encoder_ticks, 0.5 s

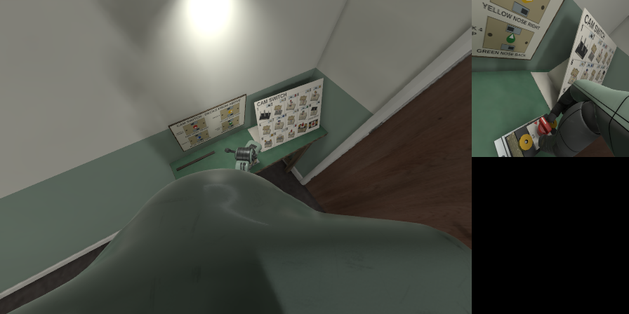R joints 21 -5 105 -13 -65 23, 510 -190 107, 1 0 -100, 75 -67 1, 15, tips 19 33 148, 20 81 149, 8 54 77, -14 51 68. Torso joints 805. Camera 91 -14 965, 44 -10 -89, -22 -98 0
2286,1992,3246,1896,1307,2306,15,19,33,148,20,81,149,8,54,77,-14,51,68,805

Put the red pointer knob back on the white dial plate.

2219,2021,3224,1750,1204,2578,16,19,31,148,20,81,149,8,51,88,-14,49,79,805
